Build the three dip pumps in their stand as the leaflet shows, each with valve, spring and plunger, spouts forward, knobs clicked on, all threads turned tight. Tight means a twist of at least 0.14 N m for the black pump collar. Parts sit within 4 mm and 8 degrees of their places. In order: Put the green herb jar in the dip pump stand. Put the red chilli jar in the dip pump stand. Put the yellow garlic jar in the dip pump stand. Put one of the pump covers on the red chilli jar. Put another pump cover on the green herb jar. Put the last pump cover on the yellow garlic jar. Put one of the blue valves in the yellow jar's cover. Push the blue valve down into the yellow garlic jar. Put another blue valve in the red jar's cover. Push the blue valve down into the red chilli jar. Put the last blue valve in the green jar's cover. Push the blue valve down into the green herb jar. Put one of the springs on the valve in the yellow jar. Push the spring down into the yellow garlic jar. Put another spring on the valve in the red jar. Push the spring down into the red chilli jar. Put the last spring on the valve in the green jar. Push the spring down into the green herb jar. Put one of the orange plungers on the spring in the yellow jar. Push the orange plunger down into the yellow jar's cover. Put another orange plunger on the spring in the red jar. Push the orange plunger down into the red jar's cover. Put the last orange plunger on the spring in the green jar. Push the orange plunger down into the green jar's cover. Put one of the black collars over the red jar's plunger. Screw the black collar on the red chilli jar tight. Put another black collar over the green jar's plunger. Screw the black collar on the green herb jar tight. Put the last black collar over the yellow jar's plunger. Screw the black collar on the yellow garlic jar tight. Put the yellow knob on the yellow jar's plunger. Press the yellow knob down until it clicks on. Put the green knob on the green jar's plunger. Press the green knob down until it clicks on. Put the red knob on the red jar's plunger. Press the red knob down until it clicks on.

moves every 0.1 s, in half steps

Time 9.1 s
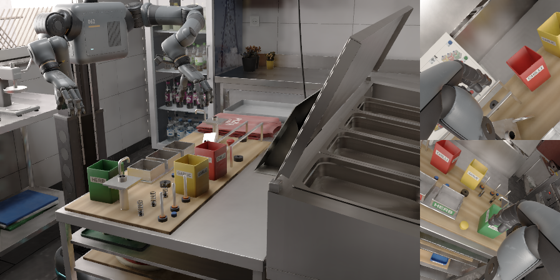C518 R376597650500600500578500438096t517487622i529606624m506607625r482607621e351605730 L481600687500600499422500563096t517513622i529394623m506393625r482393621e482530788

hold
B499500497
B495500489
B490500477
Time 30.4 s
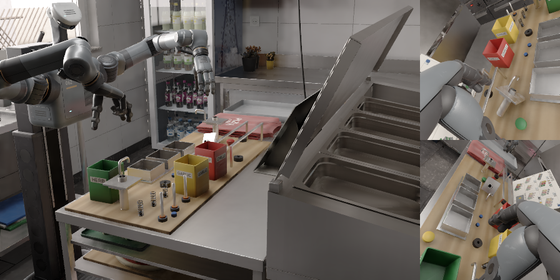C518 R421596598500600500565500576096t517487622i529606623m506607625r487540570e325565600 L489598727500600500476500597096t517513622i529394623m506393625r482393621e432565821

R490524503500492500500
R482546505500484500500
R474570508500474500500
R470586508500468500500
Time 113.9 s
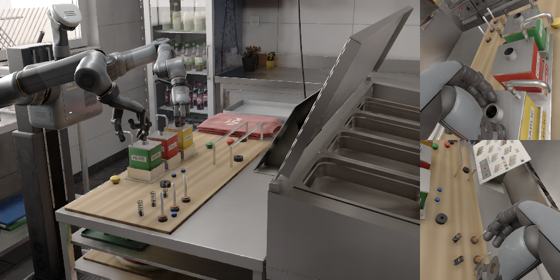C518 R439601579500600500588500548036t517520623i526573625m506573625r487540566e340571598 L466623695498600499478501598036t517479624i526427624m506427624r487460567e445567807

hold
Rt499499501i500502501m500499499
Rt500491501i501511502m500488493
Rt500479501i502522501m500478478
Rt500472499i502527499m500473461
Rt500475497i502522497m500484462
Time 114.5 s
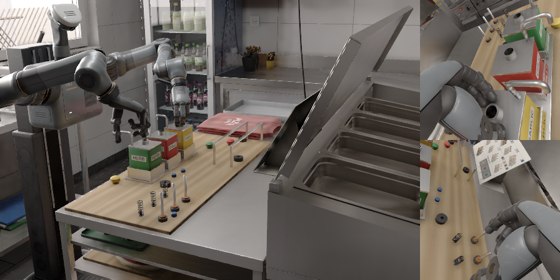C518 R439601579500600500588500548053t517502625i528594626m506551603r487540566e340571598 L466623695498600499478501598036t517479624i526427624m506427624r487460567e445567807

Rm500493473
Rm500498490
Rm500499495
hold
hold
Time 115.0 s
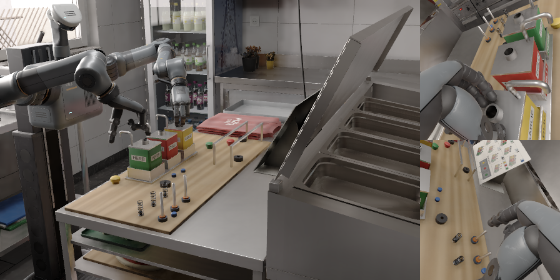C518 R439601579500600500588500548069t517487622i529604624m506544576r487540566e340571598 L466623695498600499478501598036t517479624i526427624m506427624r487460567e445567807

hold
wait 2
R506508515500494500500t500512502i499495501 L500486500
R515518535500488500500t500516501i499489501 L503468501
R526528557500480500500t500517497i499490500 L513448502
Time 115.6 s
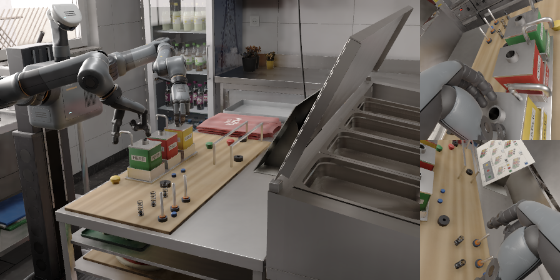C518 R441603582500600500586500551057t517497624i528598626m506544575r487540566e341572598 L466620695498600499478501598036t517479624i526427624m506427624r487460567e444567807

R534536575500474500500t500512492i499492499 L530440504500502500500
R539540584500472500500t500512485i499493493 L553444509500504500500
R541542587500470500500t500511487i499489487e534516503 L573456511502506499500
R541544587500470500500t500510492i499489485 L583466512502506499500
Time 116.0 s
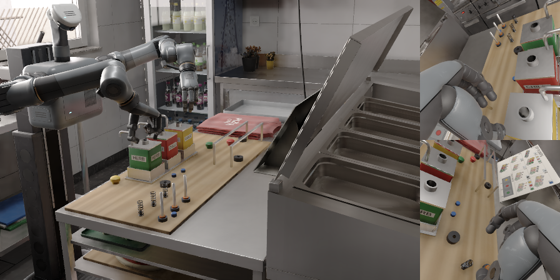C518 R449612600500600500573500568033t517514611i527584620m506544575r487540566e348576598 L477608696498600499481500598036t517479624i526427624m506427624r487460567e445564805

R541544587500470500500t500510497i499490489 L585470511502506499500
R539544588502470499500t500506499i499490495 L582478511501506497500
R538544587502470499500t500504500i499491499 L578482511
R538542587500470500500t500502500i499495500e558522517 L561488509499502498500
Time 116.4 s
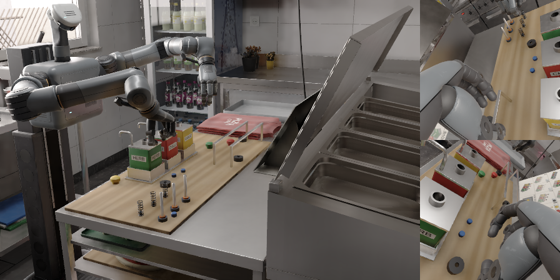C518 R457622619500600500556500583018t517522608i526571609m506544575r487540566e359582601 L495603699499600500484500599036t517479624i526427624m506427624r487460567e449566799

R539542588500470500500t500501500i500497500e561520522 L541492507502502499500
R539542588499470498500e564522528 L519496505502502499500
R538544587499470498500t500497500e563528533
R537544585500470500500t501501499i500496499m500500499r500500499e564526539
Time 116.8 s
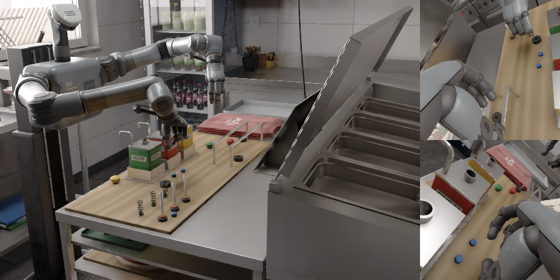C518 R466631638500600500535500594016t517523608i526568609m506544575r487540566e373587607 L500602700499600500486500599036t517479624i526427624m506427624r487460567e450566797

R534552580502470499500t500501500i500499500r500500501e563522542
R528568560500470500500t500503499i500497499r500500499 L500500500
R517576538499474498500t500501500i500502500r500500501
R507566517499484498500
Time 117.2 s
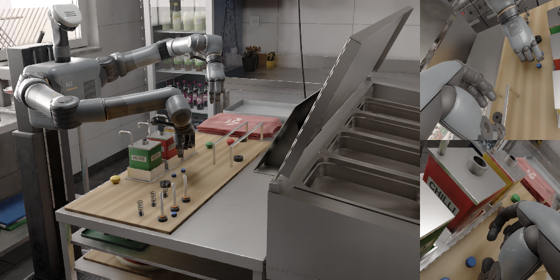C518 R472645651500600500514500599013t517525607i526566608m506544574r487540566e385593616 L500602700499600500486500599036t517479624i526427624m506427624r487460567e450567797

R499550503
R497526499
hold
hold
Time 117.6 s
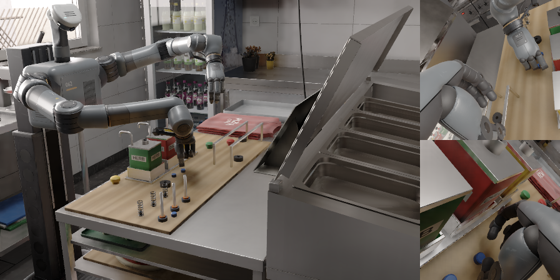C518 R472652652500600500511500599014t517525607i526568609m506544574r487540567e386597617 L500601700499600500486500599036t517479624i526427624m506427624r487460567e450566797

hold
R503510498
R508520498503502501500
R506526499
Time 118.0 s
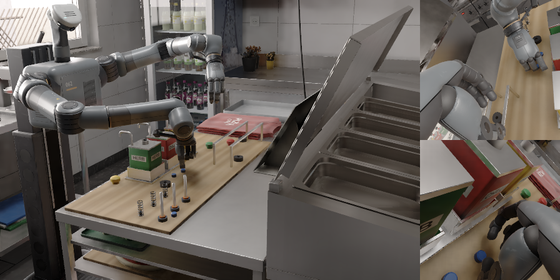C518 R473654652500600500512500599014t517525607i526568609m506544574r487540567e387598618 L500601700499600500486500599036t517479624i526427624m506427624r487460567e450566797

R502526499
R500522500
R500514500
R500508500
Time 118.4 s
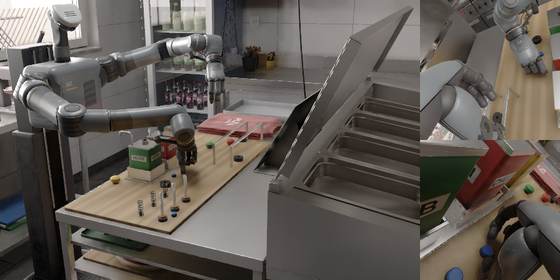C518 R473659651500600501512499599014t517525607i526568609m506544574r487540567e387600619 L500602700499600500486500599036t517479624i526427624m506427624r487460567e450566797

hold
hold
hold
Rt500505500i500496500
hold
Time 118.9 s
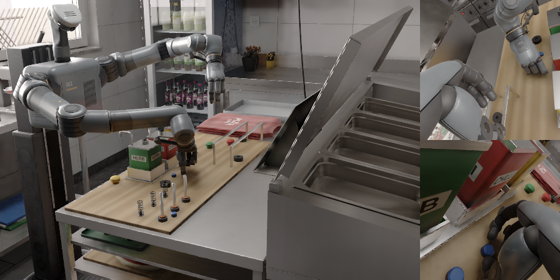C518 R473659651500600501512499599012t517527607i526566609m506544574r487540567e387600619 L500602700499600500486500599036t517479624i526427624m506427624r487460567e450566797

Ri500496500
Ri500496500
Ri500496500
Rt500501500i500496500
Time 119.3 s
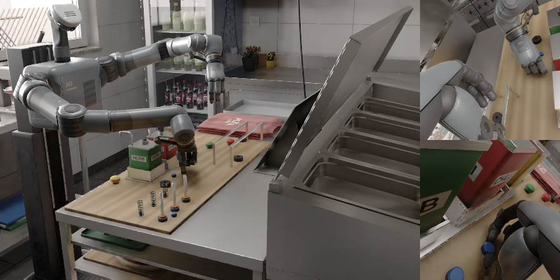C518 R473659651500600501512499599006t518530607i525562609m506544574r487540567e387600619 L500602700499600500486500599036t517479624i526427624m506427624r487460567e450566797

Rt500502500i500496500
Rt500501500i500500501
Ri500499499r500500499
Rt500501499i500498498m500500497r500500497
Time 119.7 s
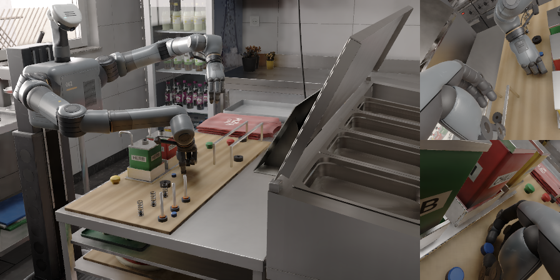C518 R473659651500600501512499599005t517530608i525560609m506544574r487540567e387600619 L500602700499600500486500599036t517479624i526427624m506427624r487460567e450566797

Rt500503499i500496498
Rm500500497r500500497
Rm500500497r500500497
Rm500500497r500500497
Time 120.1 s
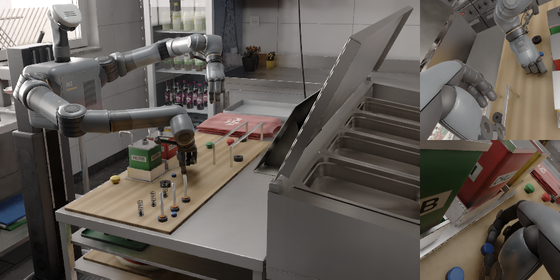C518 R473659651500600501512499599004t517531607i525559608m506544570r487540563e387600619 L500602700499600500486500599036t517479624i526427624m506427624r487460567e450566797

Rm500500497r500500497
R500492500m500500497r500501498
R500480500
R498464504
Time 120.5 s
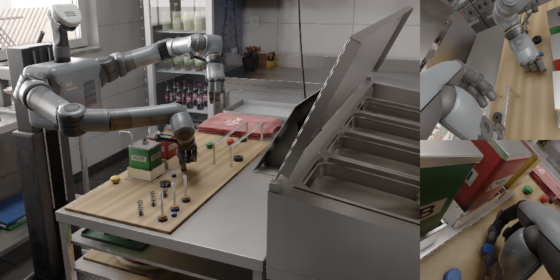C518 R473656651500600501512499599004t517531607i525559608m506544567r487541560e387600619 L500602700499600500486500599036t517479624i526427624m506427624r487460567e450566797

R497446511e497472490
R497430518500504500500e495464487
R496416525498506501500e496462489
R495408531498506501500e497460490
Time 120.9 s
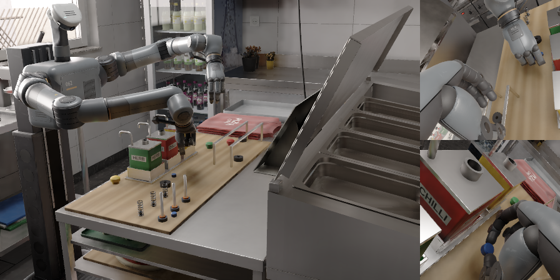C518 R473640656500600500515500599004t517531607i525559608m506544567r487541560e386593616 L500601700499600500486500599036t517479624i526427624m506427624r487460567e450566797

R496406533501506502500e499458494
R496408537501506502500
R494410542498508501500
R492424558498508501500
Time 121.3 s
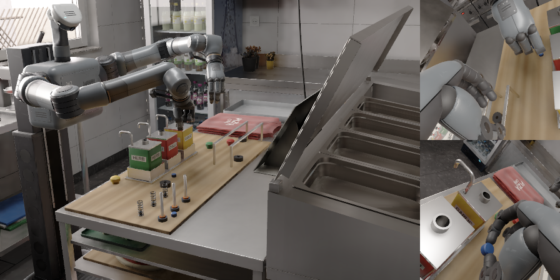C518 R472621664499600499521501598004t517531607i525559608m506544567r487541560e386584616 L500602700499600500486500599036t517479624i526427624m506427624r487460567e450566797

R490446575501508502500
R488468588501506502500
R486486596500506500500e518486515
R487502593500506500500e516490516
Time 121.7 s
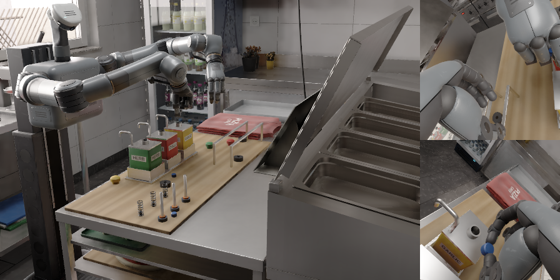C518 R469615684498600499526502597004t517531607i525559608m506544567r487541560e389580618 L500601700499600500486500599036t517479624i526427624m506427624r487460567e450566797

R488512588500506500500e517496518 Le498496501
R490522563500506500500
R495530528
R499530505
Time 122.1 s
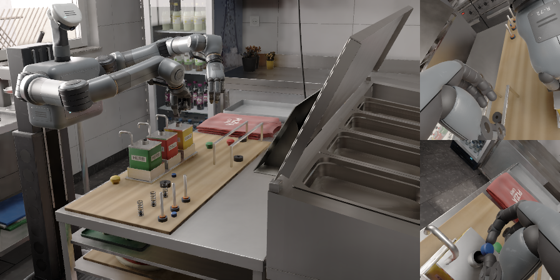C518 R467620695498600498529502596004t517531607i525559608m506544567r487541560e391580621 L500602700499600500486500599036t517479624i526427624m506427624r487460567e450566797

R499516498
R499504498
hold
hold
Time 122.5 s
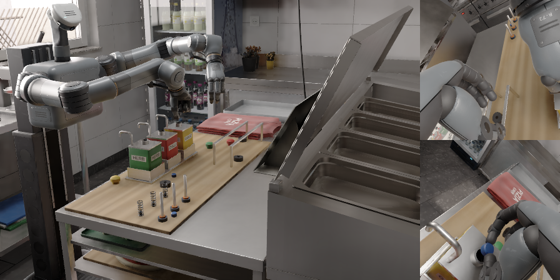C518 R467621695498600499529502596004t517531607i525559608m506544567r487541560e391582621 L500602700499600500486500599036t517479624i526427624m506427624r487460567e450566797

R502504499
R505512497501500497500
R505516497500500496500t502503499i500498500
R502512499
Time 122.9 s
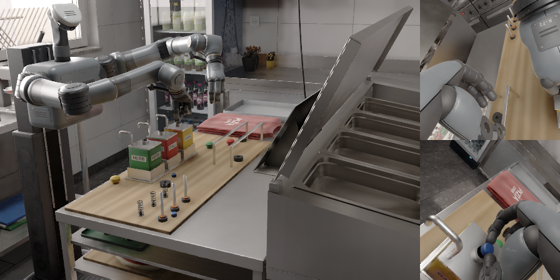C518 R468624694500600499529501596004t517531607i525559609m506544567r487541560e391583621 L500602700499600500486500599036t517479624i526427624m506427624r487460567e450566797

R500508500
R500506500
R500506500
hold
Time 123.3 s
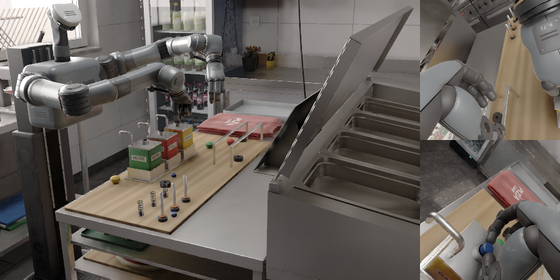C518 R468625694500600499529501596004t518531607i525560609m506544567r487541560e391584621 L500602700499600500486500599036t517479624i526427624m506427624r487460567e450566797

R499504498
R500504500
R500504500
hold
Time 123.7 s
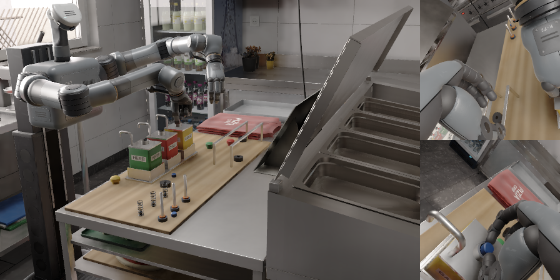C518 R468626694500600499529501596004t518531607i525559609m506544567r487541560e391584621 L500601700499600500486500599036t517479624i526427624m506427624r487460567e450566797

hold
Rt500503499
Rt500501500i500499500
Rt500499500i500501500
Rt500498500i500502500
Rt500498500i500502500
Rt500497500i500503500
Rt501494500i501508500m500500501r500500501
Rt500488501i501514500m500500504r500499504
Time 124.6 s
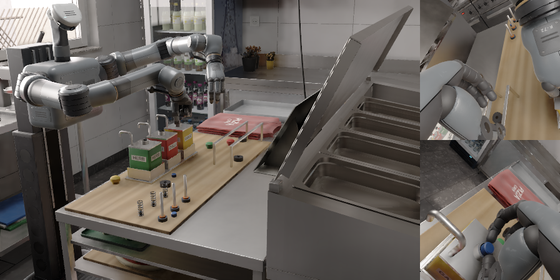C518 R468626694500600499529501596010t518527607i525563609m506544567r487541560e391584621 L500602700499600500486500599036t517479624i526427624m506427624r487460567e450566797

Rt500486503i502521500m500500506r500499505
Rt499483510i501518508m500500506r500499505
Rt499485514i501516516m500500504
Rt499482512i500511514
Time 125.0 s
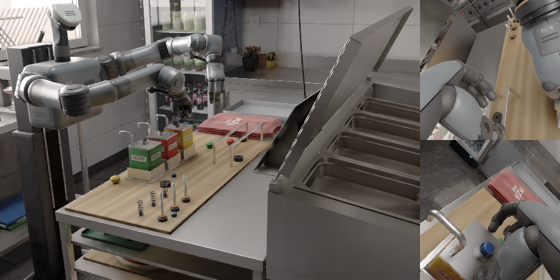C518 R468626694500600499529501596040t517508617i527587618m506544573r487540566e391584621 L500602700499600500486500599036t517479624i526427624m506427624r487460567e450566797

Rt500487507i501509508m500500501
Ri500506502m500500501
Rt500496500
Rt500499500
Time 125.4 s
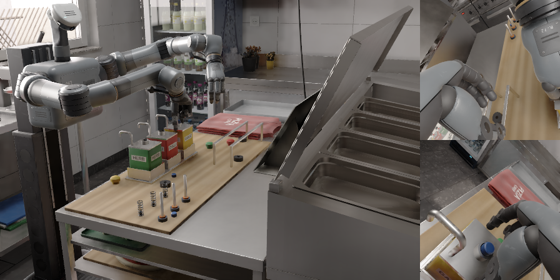C518 R468626694500600499529501596058t517495624i528597625m506544575r487540566e391584621 L500602700499600500486500599036t517479624i526427624m506427624r487460567e450566797

Rr500500501
hold
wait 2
R500498500
R500486500
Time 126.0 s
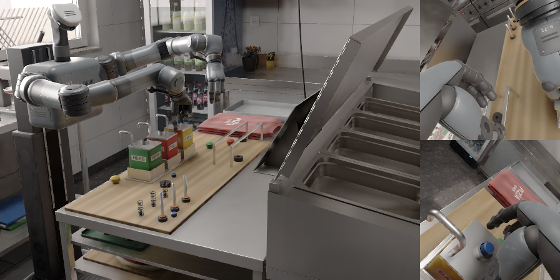C518 R468625694500600499529501596059t517495623i528597625m506544575r487540567e391584621 L500602700499600500486500599036t517479624i526427624m506427624r487460567e450566797

R498474501
R498468501
R499466498
R498468492
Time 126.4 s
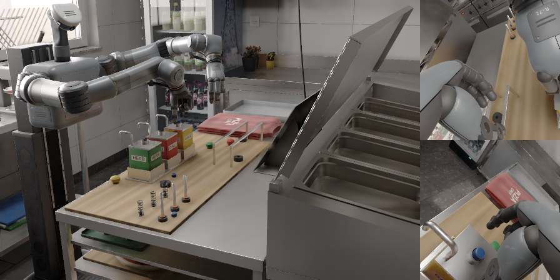C518 R468619694500600499529501596059t517495623i528597625m506544575r487540567e391582621 L500602700499600500486500599036t517479624i526427624m506427624r487460567e450566797

R497474483497500502500
R495484475495500503500e495478496
R492494470492500502500e491482492
R493498467492500502500
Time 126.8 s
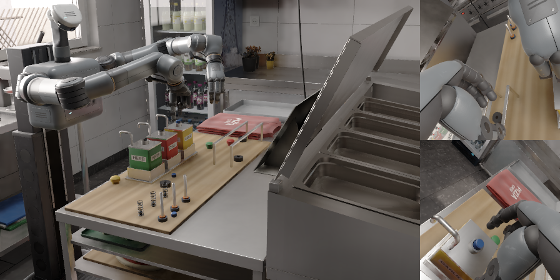C518 R467616688499600494529506595059t517495623i528597625m506544575r487540567e390578619 L500602700499600500486500599036t517479624i526427624m506427624r487460567e450566797

R493498467493498504500
R494500469493500504500
R494500473492500502500
R496500484
